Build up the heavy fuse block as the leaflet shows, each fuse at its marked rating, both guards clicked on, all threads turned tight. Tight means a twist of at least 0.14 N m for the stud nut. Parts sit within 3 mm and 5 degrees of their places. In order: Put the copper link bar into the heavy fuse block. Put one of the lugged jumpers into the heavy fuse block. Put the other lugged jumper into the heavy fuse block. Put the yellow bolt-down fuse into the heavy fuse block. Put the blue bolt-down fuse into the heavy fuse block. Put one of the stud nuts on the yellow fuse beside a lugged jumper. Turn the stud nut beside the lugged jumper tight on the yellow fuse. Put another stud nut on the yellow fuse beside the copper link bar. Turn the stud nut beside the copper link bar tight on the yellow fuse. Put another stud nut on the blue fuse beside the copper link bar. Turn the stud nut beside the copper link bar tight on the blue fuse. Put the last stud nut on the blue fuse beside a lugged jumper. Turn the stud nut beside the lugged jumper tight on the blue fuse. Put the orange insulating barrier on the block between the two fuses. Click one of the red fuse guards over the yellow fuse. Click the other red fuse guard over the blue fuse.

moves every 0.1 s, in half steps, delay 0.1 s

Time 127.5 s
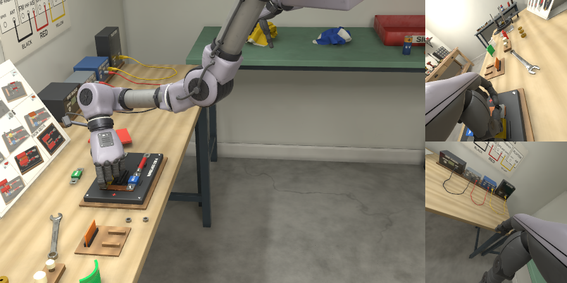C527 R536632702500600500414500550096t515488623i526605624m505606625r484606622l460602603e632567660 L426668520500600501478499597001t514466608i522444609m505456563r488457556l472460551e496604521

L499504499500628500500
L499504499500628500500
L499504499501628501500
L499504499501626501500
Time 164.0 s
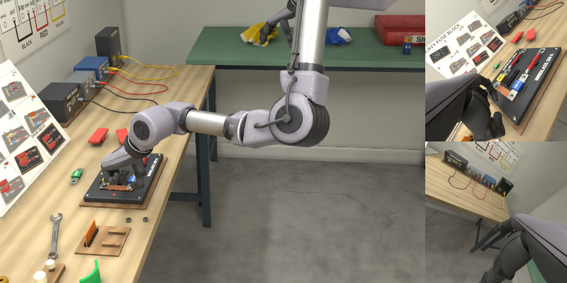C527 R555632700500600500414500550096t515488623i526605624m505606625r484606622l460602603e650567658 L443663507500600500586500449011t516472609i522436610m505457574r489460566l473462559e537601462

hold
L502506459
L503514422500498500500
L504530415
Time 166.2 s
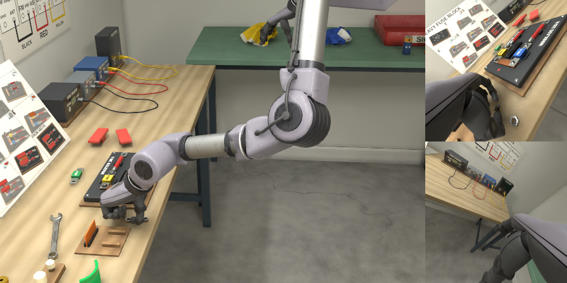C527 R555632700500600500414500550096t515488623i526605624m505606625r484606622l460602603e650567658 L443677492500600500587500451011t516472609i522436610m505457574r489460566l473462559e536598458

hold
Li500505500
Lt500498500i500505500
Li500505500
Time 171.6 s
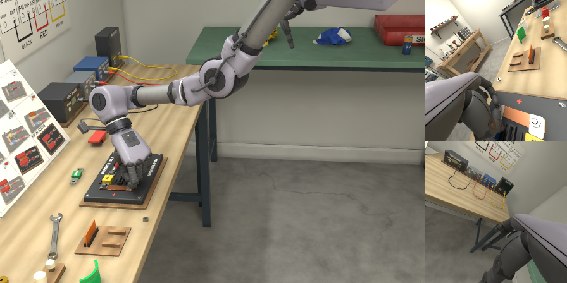C527 R555632700500600500414500550096t515488623i526605624m505606625r484606622l460602603e650567658 L443668518500600500439500579001t515466608i522444610m505455563r488457556l472459551e503597521

L500502500500536500500t501492496i499507496
L499502499500574500500
L501502499500602500500t502492496i499508496
L500502497500616500500
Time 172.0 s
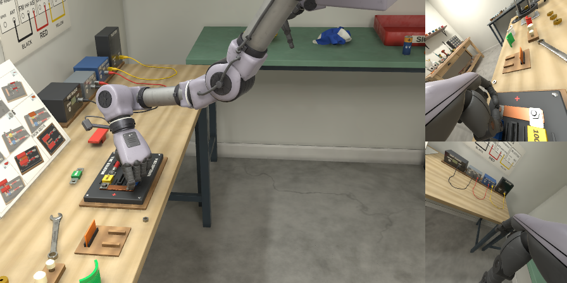C527 R555632700500600500414500550096t515488623i526605624m505606625r484606622l460602603e650567658 L443668518500600500459500591001t515466608i522444610m505455563r488457556l472459551e508601520

L500502497500624500500
L499502499500626500500
L499502499499626501500
L499502499499628501500
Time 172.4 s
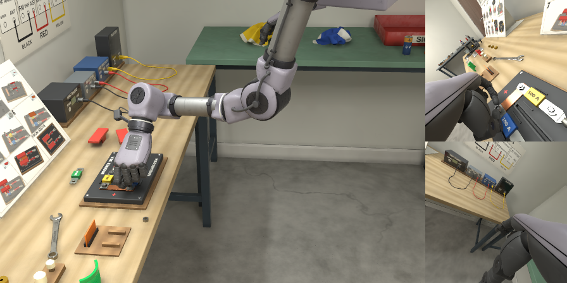C527 R555632700500600500414500550096t515488623i526605624m505606625r484606622l460602603e650567658 L442668518501600500542499591001t514466608i522444610m505455563r488457556l472459551e529609512

L499502499500628500500
L497502500501630499500
L497502500503628500500
L499502501501624501500
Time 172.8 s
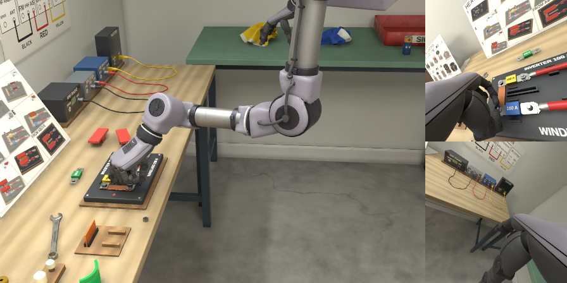C527 R555632700500600500414500550096t515488623i526605624m505606625r484606622l460602603e650566658 L442668518501600499597499523001t515466608i522444610m505455563r488457556l472459551e541611495

L499502501501624501500
L499502501501624499500
L499502501501622499500
L500502503501622499500
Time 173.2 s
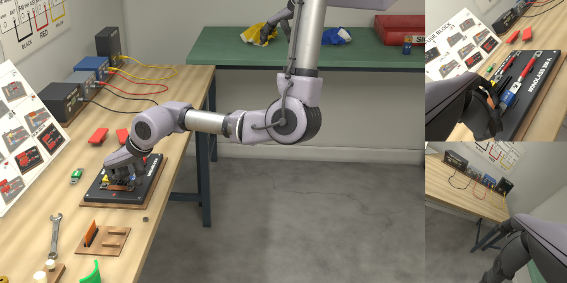C527 R555632700500600500414500550096t515488623i526605624m505606625r484606622l460602603e650566658 L441668518500600499581499441002t515466608i522444610m505455563r488457556l472459551e534606476

L501502501501622499500
L501502501503628497500
L501502501503628497500
L501502501503626497500
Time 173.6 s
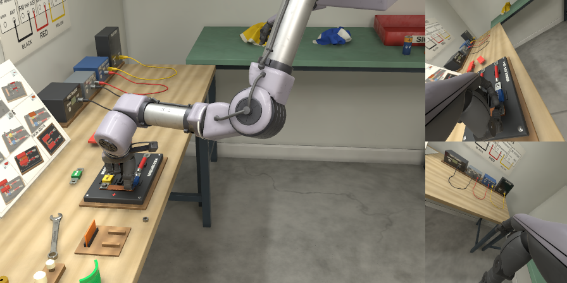C527 R555632700500600500414500550096t515488623i526605624m505606625r484606622l460602603e650567658 L441669519500600498506498400002t515466608i522444609m505455563r488457556l472459551e515600474

L501502501501628499500
L503502500500628497500
L503500500499628499500
L503500500499624499500
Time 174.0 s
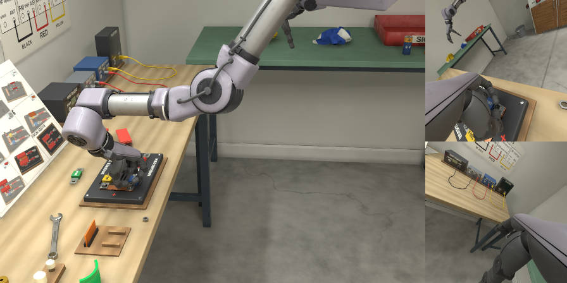C527 R555632700500600500414500550096t515488623i526605624m505606625r484606622l460602603e650567658 L442669519499600500426499432001t515466607i522444609m505455563r488457556l472459551e496595495

L503500500500588497500
L501500501500538497500
hold
hold
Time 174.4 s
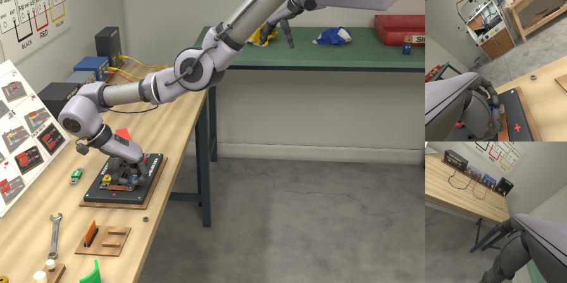C527 R555632700500600500414500550096t515488623i526605624m505606625r484606622l460602603e650567658 L442669519500600500401500487001t515466608i522444610m505455563r488457556l472459551e489589511

L501498501t502493497i499507496
L501496501t501497499i500503498
L500496503500496500500t500500499i500499500
L499498501500484500500t500500499
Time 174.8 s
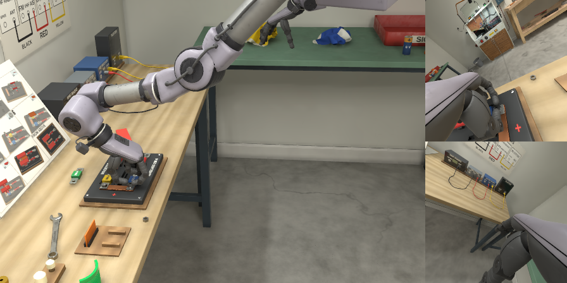C527 R555632700500600500414500550096t515488623i526605624m505606625r484606622l460602603e650567658 L443668519500600500401500487002t515467608i522444610m505455563r488457556l472459551e490590511

L497500500499444501500t500501499i500498500
L496502499499404501500t500503500i501496500m500501503r500501502l500501502
L496500496500380500500t500502501m500500506r500501505l500501504
L497500497503378500500m500500506r500501505l500501504
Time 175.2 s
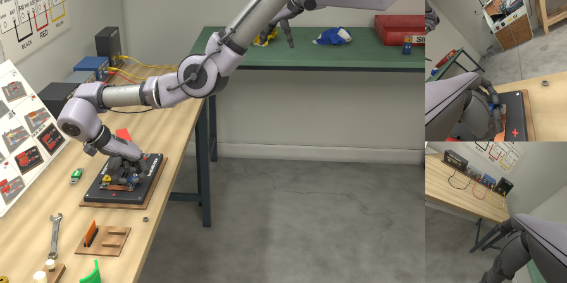C527 R555632700500600500414500550096t515488623i526605624m505606625r484606622l460602603e650566658 L442668519500600499412499452004t515467607i522442610m505456563r488457556l472460552e493593503

L499500499503376500500t500500501i500499500m500500506r500501506l500501504
L500500497501374501500t500499500m500501505r500501505l500501504
L499498496501374501500m500501504r500501504l500501503
L499500499503376503500m500500503l500501502
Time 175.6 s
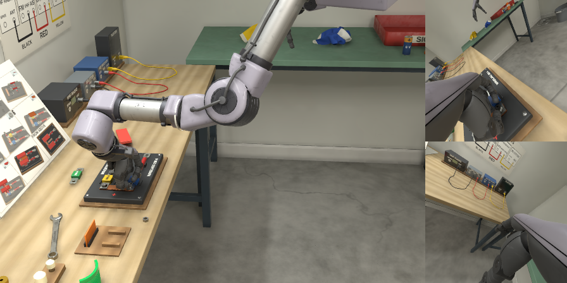C527 R555632700500600500414500550096t515488623i526605624m505606625r484606622l460602603e650566658 L441668519501600498480498402005t515468608i522440610m505456571r489459564l473461557e508599479

L499500499503378503500l500501501
L500500497503382503500
L500498497501382504500
L500498497499380504500
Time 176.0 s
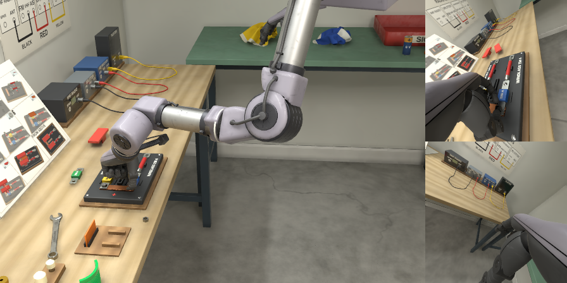C527 R555632700500600500414500550096t515488623i526605624m505606625r484606622l460602603e650566658 L441668518502600499561498421005t515468608i522440610m505456574r489460565l473462559e528603472

L503500497499378504500
L503500500499380504500
L503500500497376503500
L503498500499376501500
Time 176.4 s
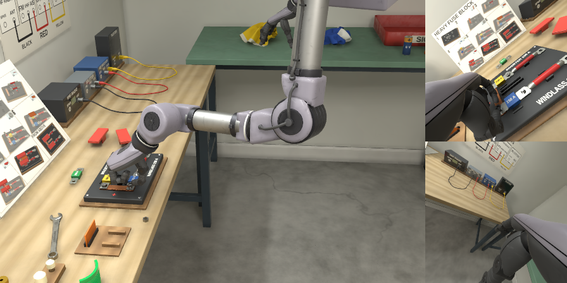C527 R555632700500600500414500550096t515488623i526605624m505606625r484606622l460602603e650567658 L442668517501600500600499494005t515468608i522440610m505456574r489460566l473462559e541610487

L503498500497374503500
L503500500496376501500
L503500503497374500500
L500498503497376500500
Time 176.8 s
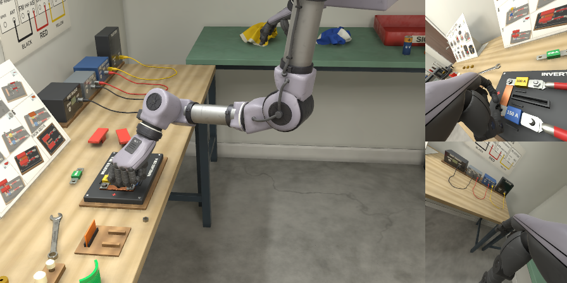C527 R555632700500600500414500550096t515488623i526605624m505606625r484606622l460602603e650567658 L443668517500600501568499573005t515468608i522440610m505456574r489460566l473462559e536611506

L501498501497376500500
L501498504499376499500
L501500504499376499500
L500500503497380497500
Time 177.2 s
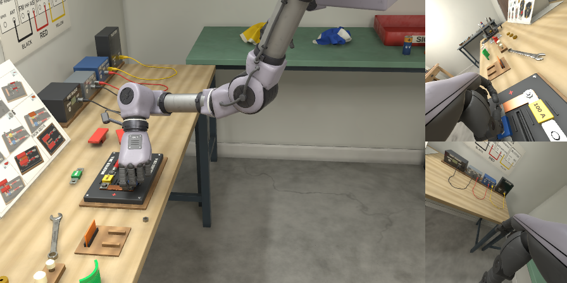C527 R555632700500600500414500550096t515488623i526605624m505606625r484606622l460602603e650567658 L443669518499600501487499599005t515468608i522440610m505456574r489460566l473462559e516605518

L501500501499416496500
L501498499500460497500
hold
hold
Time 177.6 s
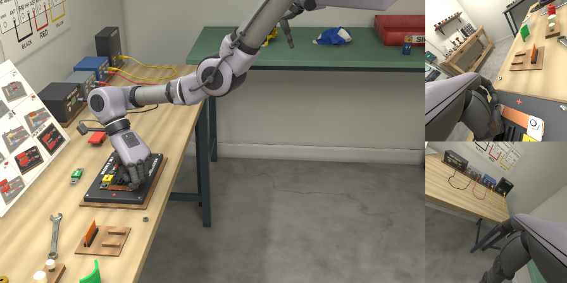C527 R554632700500600500414500550096t515488623i526605624m505606625r484606622l460602603e650567658 L443669518500600500434500575005t515468608i522440610m505456574r489460566l473462559e501597521

hold
hold
L500500500500502500500t500498500i500503500
L500500500500506500500t500495500i499505500
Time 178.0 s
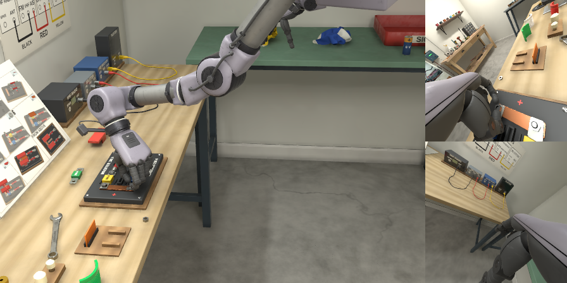C527 R555632700500600500414500550096t515488623i526605624m505606625r484606622l460602603e650567658 L443669518500600500433500574005t515468608i522440610m505456574r489460566l473462559e501596521

L500502500500512500500
L501502499500524500500t500501500i499505500
L501502499500560500500t501499499i500503498
L501504496500596500500t501497498i500504497m500500498r500500499l500500499
